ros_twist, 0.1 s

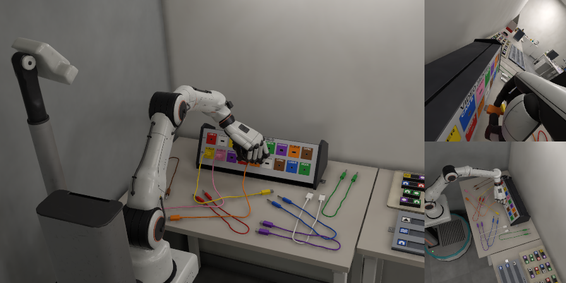R 712 -108 77, -1 -4 -100, -6 -100 4, 6, tips 25 47 154, 26 84 156, 9 64 89, -14 62 79, -32 60 72. Base. Camera -919 -698 1178, 79 36 -50, 38 -92 -7

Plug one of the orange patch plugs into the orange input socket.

twist: {linear: {x: 0.032, y: 0.002, z: -0.017}, angular: {x: 0.00, y: 0.00, z: 0.00}}
gripper: {position: 0.000}
thumb: {thumb_x: 0.000, thumb_y: 0.000, thumb_z: 0.000}
index: {index_x: 0.000, index_y: 0.000, index_z: 0.000}
middle: {middle_x: 0.000, middle_y: 0.000, middle_z: 0.000}
ring: {ring_x: 0.000, ring_y: 0.000, ring_z: 0.000}
little: {little_x: 0.000, little_y: 0.000, little_z: 0.000}
cmd_vel: {linear: {x: 0.000, y: 0.000}, angular: {z: 0.00}}
